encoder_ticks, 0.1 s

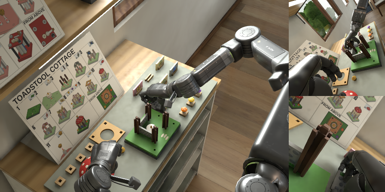R joints 74 40 -94 109 25 -66 88, 517 -109 871, 15 9 -98, 99 0 15, 24, tips 16 19 107, 17 73 108, 6 44 74, -10 40 66, -21 39 59. L joints 84 78 -80 109 127 -50 -48, 428 253 1042, 13 -28 -95, -40 86 -31, 30, tips 14 -24 124, 24 -69 125, 6 -69 125, -10 -40 66, -21 -39 59. Torso joints 308. Base. Camera 41 686 2014, 35 -55 -76, -84 -54 0
2888,2499,974,3285,2336,1301,3044,24,16,19,107,17,73,108,6,44,74,-10,40,66,-21,39,59,3008,2941,1134,3290,3493,1484,1502,30,14,-24,124,24,-69,125,6,-69,125,-10,-40,66,-21,-39,59,308,0,0,2048

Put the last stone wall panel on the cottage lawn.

2887,2498,974,3285,2334,1302,3045,20,16,22,106,17,69,107,6,43,71,-10,40,63,-20,39,57,3008,2941,1134,3290,3493,1483,1502,30,15,-24,124,24,-69,125,6,-69,125,-10,-40,66,-21,-39,59,308,0,0,2048
